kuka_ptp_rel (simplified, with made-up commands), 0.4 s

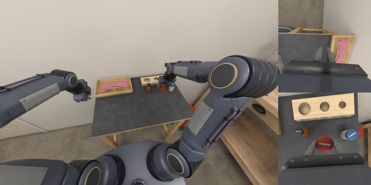R joints -19 20 -28 101 -11 39 -4, 515 -281 98, 33 1 -94, 2 -100 0, 55. L joints -11 5 -4 109 -28 51 -70, 449 234 160, 34 0 -94, 94 1 34, 16. Torso joints 449. Base. Head -10 50. Camera 48 -13 618, 63 -11 -77, -17 -98 0

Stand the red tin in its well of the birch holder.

R: PTP_REL {A1 -1.13, A2 13.33, A3 1.17, A4 -16.64, A5 5.12, A6 5.21, A7 1.97}
R: GRIP(45.8)
